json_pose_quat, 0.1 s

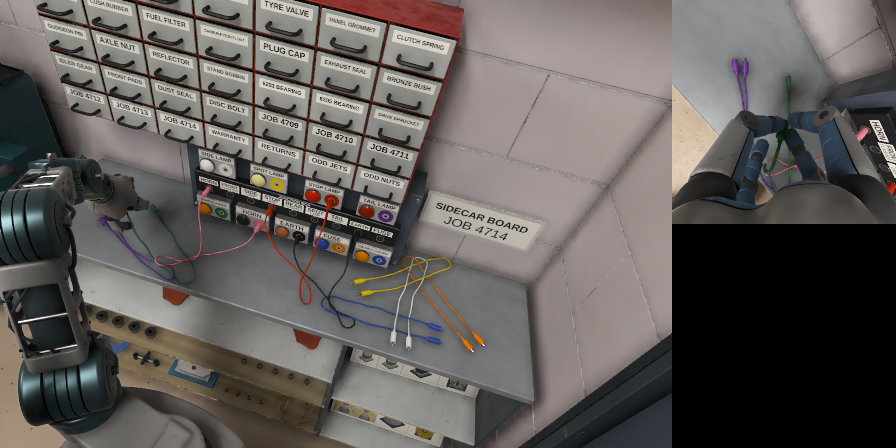R 530 402 855, 56 15 -82, 27 -96 1, 5, tips 0 -12 157, 20 0 158, 0 12 157, -47 0 166. Base. Camera -96 -232 1644, 70 12 -70, 30 -94 14
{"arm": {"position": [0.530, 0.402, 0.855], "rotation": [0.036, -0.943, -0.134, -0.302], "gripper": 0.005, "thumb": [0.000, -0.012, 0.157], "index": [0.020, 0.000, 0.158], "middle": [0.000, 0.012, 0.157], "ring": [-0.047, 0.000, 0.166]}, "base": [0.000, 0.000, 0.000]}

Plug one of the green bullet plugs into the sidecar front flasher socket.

{"arm": {"position": [0.557, 0.389, 0.849], "rotation": [0.015, -0.935, -0.145, -0.323], "gripper": 0.000, "thumb": [0.000, 0.017, 0.138], "middle": [0.000, -0.031, 0.119], "ring": [-0.046, 0.000, 0.165]}}
